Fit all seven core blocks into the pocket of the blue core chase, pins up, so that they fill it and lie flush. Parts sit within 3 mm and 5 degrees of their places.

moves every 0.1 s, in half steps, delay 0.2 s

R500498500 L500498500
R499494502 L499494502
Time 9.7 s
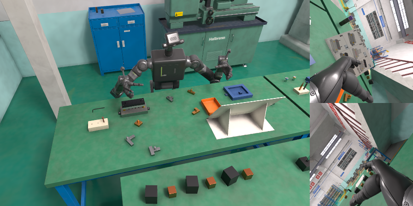C540 R470702521587487453451489413096t515488623i521606624m504606625r487607622l472604602e415774605 L626706576432484429432478570096t515512623i521394624m504394625r487393622l472396602e643780659

R499484502e497484505 L499486502e499488502
R500472504e496468510 L500472504e496476502
R499458506498500499500e497454512 L500460504498500499500e494464506
R500452504e497448512 L500452504e499456506
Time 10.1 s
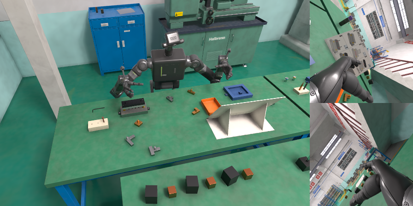C540 R470699521587486453451489413096t515488623i521606624m504606625r487607622l472604602e414771606 L626703576432484429432478570096t515512623i521394624m504394625r487393622l472396602e643778659

R499442502e497440505 L501444503e504446505
R500442500e498438503 L500442500e506442501
R500448500e500444507 L500448500e502448504
R500454500e501448510 L498452499e497452505
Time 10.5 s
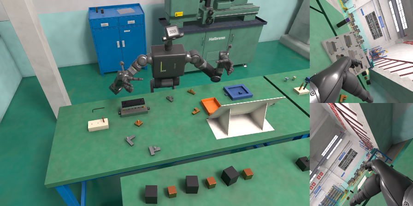C540 R470688522587486453451489413096t515488623i521606624m504606625r487607622l472604602e414759607 L626692577432484429432478570096t515512623i521394624m504394625r487393622l472396602e643768659

R498452499e502448508 L500452500e497452505
R498450499e500446507 L498450499e500450504
R499454497e500448507 L501454498e497452505
R499458497e500450507 L499456497e497454505
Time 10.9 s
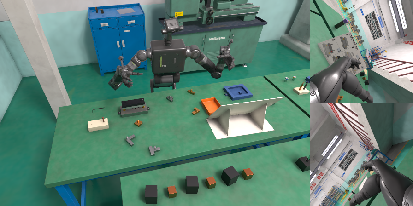C540 R470678522587486453451489413096t515488623i521606624m504606625r487607622l472604602e414749609 L626683577432484429432478570096t515512623i521394624m504394625r487393622l472396602e643758660

R501456498e500450507 L501454498e498454503
R501454498e501450505 L499452497e499452502
R499454497e501448505 L499452497e499452502
R499458497e500450507 L499456497e496456502
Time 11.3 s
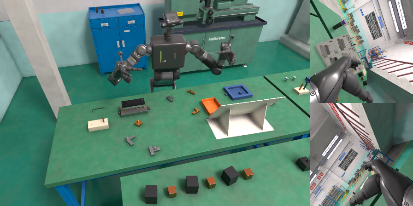C540 R470669522587486453451489413096t515488623i521606624m504606625r487607622l472604602e414739610 L626674576432484429432478570096t515512623i521394624m504394625r487393622l472396602e643748660

R499456497e499450506 L501456498e496456502
R499454497e500450504 L501454498e497454501
R499456497e500450504 L499456497e497454501
R499458497502500501500e500450504 L499456497502500501500e497456501
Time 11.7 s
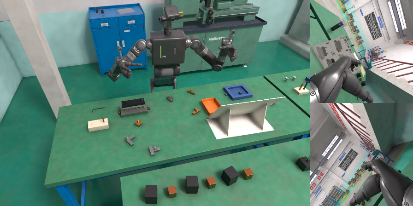C540 R470661521587486453451489413096t515488623i521606624m504606625r487607622l472604602e414729611 L626665576432484429432478570096t515512623i521394624m504394625r487393622l472396602e642739661

R499458497e499450506 L499458497e497456501
R501462498e498452508 L501460498e492460502
R501472498e498462511 L499472497e486470503
R499484497e499478506 L499484497e490484501
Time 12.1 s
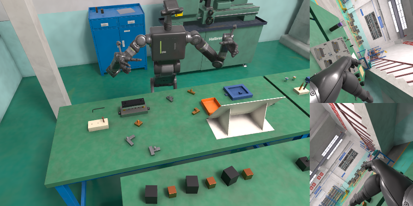C540 R470653521587486453451489413096t515488623i521606624m504606625r487607622l472604602e413719612 L626657576432484429432478570096t515512623i521394624m504394625r487393622l472396602e642731661

Re499490502
hold
hold
hold
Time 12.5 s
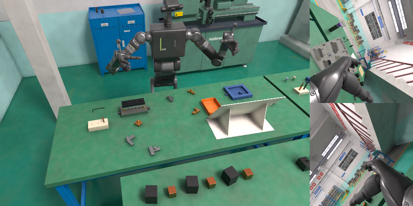C540 R470651521587487453451489413096t515488623i521606624m504606625r487607622l472604602e413716614 L626655576432484429432478570096t515512623i521394624m504394625r487393622l472396602e640729661

Lr500501500
R500498500 Li501500500m501500500r500518501l500505503
Li502500500r501547490l503533506
Li502500500m502500500r502562461l507560489
L500498500r502544450l507557460
Lr501517458l502529455
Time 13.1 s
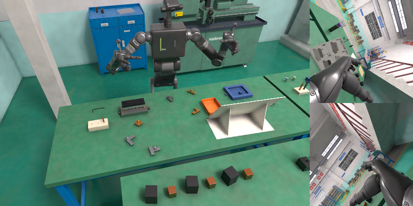C540 R470651521587487453451489413096t515488623i521606624m504606625r487607622l472604602e413716613 L626655576432484429432478570096t515512623i523395624m505394625r488429617l474418609e640729661

L500498500l501505470
Lr501500494l500499491
Lr501500498l501500498
Ll501500498 B501496492
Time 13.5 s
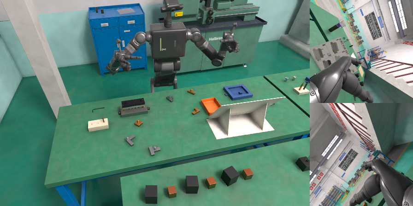C540 R470651521587487453451489413096t515488623i521606624m504606625r487607622l472604602e413716613 L626655576432484429432478570096t515512623i523394624m506394625r489460568l478461562e640729661

Lr500500499 B504487476
B507478459
B508471446
B509466437
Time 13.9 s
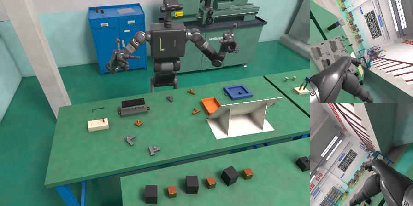C540 R462650523585487449447489416096t515488623i521606624m504606625r487607622l472604602e406716619 L620655571429484432436477573096t515512623i523394624m506394625r490460566l479461560e636728652

B510465435
B509466438
B507473449
B506480462
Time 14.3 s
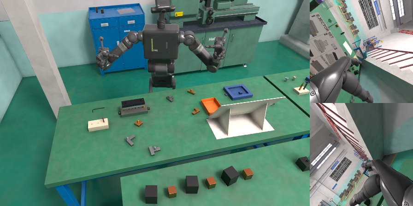C540 R421651532574486434432489427096t515488623i521606624m504606625r487607622l472604602e386716638 L585655549417484447450478584096t515512623i523394624m506394625r490460566l479461560e618728626

B503490480
B502495489
B506493483
B511485466
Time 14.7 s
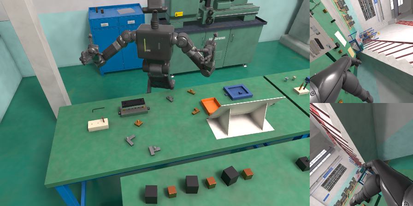C540 R403651540567487427426489434096t515488623i521606624m504606625r487607622l472604602e380716646 L567655541412484455459478588096t515512623i523394624m506394625r490460566l479461560e610729617

B516478450
B519472440
B520470436
B520470436
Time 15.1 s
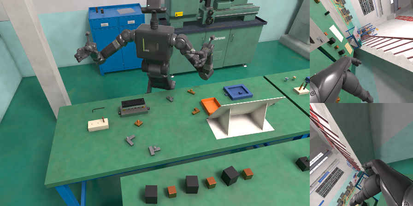C540 R384650549558487420419489443096t515488623i521606624m504606625r487607622l472604602e370716659 L548655531408484465469477592096t515512623i523394624m506394625r490460566l479461560e595728599

B517474442
B513480455
B509487469
B504495486
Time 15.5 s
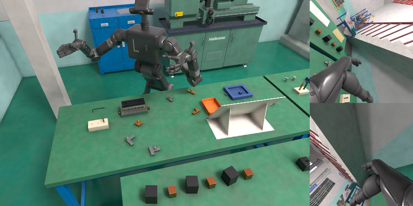C540 R352651567543487411410490458096t515488623i521606624m504606625r487607622l472604602e361716677 L510655520403485482486478596096t515512623i523394624m506394625r490460566l479461560e571729579

hold
hold
hold
hold
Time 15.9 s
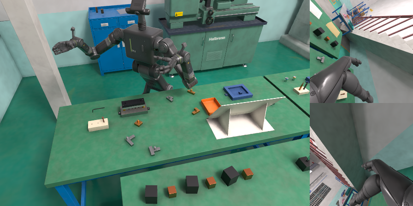C540 R348651572540487409408489462096t515488623i521606624m504606625r487607622l472604602e360716679 L504655519402484486490478597096t515512623i523394624m506394625r490460566l479461560e568729577

hold
hold
hold
hold
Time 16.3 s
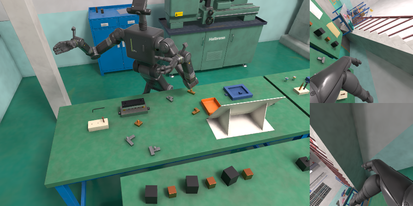C540 R348651572539487409408489462096t515488623i521606624m504606625r487607622l472604602e360716680 L504655519402484486490478597096t515512623i523394624m506394625r490460566l479461560e568728577

L495498492501504494500t500497501i500506501m500503500
L487500483501512487500t500492501i500511501m500508500
L473510467502522473500t500488501i501514501m500512500
L461526453501532461500t500488500i501512500m500512500
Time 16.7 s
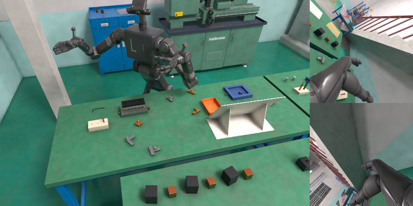C540 R348651572539487409408489462096t515488623i521606624m504606625r487607622l472604602e360716680 L503655518402487488491478597096t515511623i523399625m506396625r490460566l479461560e570726575

L446550439498542450500t500489500i500511500m500512500
L438574432495548443500t500488500i500511500m500512500
L438586432490546443500t500486500i500512500m500512500
L444586438487542448500t500488500i500512500m500512500e495416439
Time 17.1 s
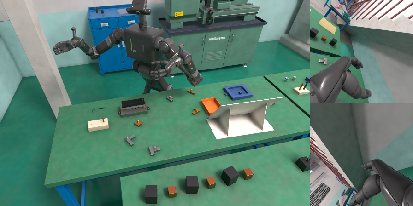C540 R348651572539487409408489462096t515488623i521606624m504606625r487607622l472604602e360716680 L495663509402514512508478597068t515496624i524415626m506411625r490460566l479461560e577709565

L447584442484538450500t500489500i500505500m500511500e463446433
L444586442480540453500t500498500i500504500m500505500e430478427
L439588442475542452500t500498500m500504500
L433596440469544451500m500501500
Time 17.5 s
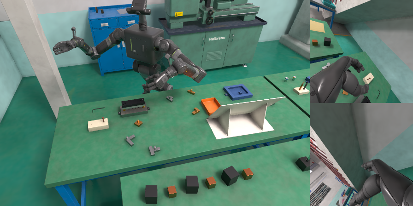C540 R348651571539487409408489462096t515488623i521606624m504606625r487607622l472604602e360716680 L484681498420549535529480594040t515481624i524426626m506426625r490460566l479461560e571698552

L427602439463548449500t500491499i499505499m500505499r500500498l500499498
L423606439458550451500t500499500i500501500m500501500r499500500l500499499
L423610439453552455500t500499500i500499500
L424610440448552459500m500498500r500500501l500500501
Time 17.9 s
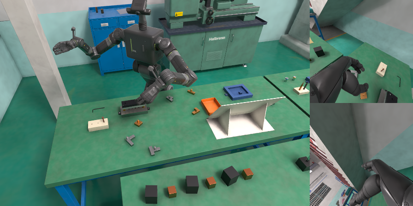C540 R348651571539487409408489462096t515488623i521606624m504606625r487607622l472604602e360716680 L473702486454578542552486584032t515477624i523431625m506430625r490460565l479461559e549697539

L427612444445550464500
L432612449448546470500
L445612459452540478500
L459606471463530487500
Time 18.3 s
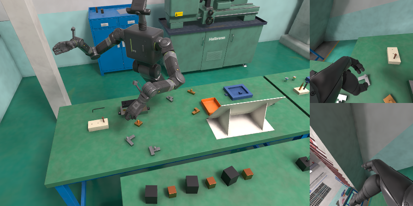C540 R347651571539487409408489462096t515488623i521606624m504606625r487607622l472604602e360716680 L460725473489597522576494565035t515478624i524428625m506428625r490460566l479461560e530698535

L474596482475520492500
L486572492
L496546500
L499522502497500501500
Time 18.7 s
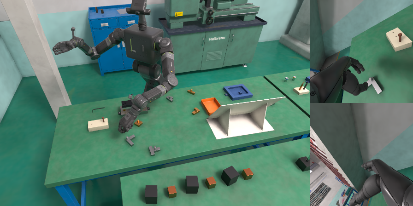C540 R347651571539487409408489462096t515488623i521606624m504606625r487607622l472604602e360716680 L454745466500600502586499551035t515478624i524428625m506428625r490460566l479461560e522703537

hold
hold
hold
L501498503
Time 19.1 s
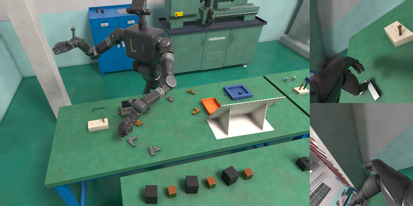C540 R347651571539487409408489462096t515488623i521606624m504606625r487607622l472604602e360716680 L453750466500600500586500550035t515478624i524428625m506428625r490460566l479461560e522705538

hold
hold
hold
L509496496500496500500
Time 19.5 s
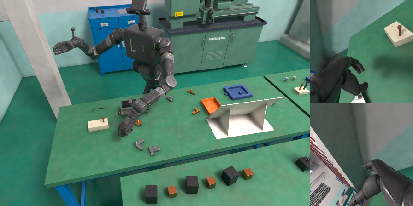C540 R347651571539487409408489462096t515488623i521606624m504606625r487607622l472604602e360716680 L453750466500600500586500550035t515478624i524428625m506428625r490460566l479461560e522705538

L521496489500488500500
L540494477500476500500
L558496467500466500500
L568496462499460502500
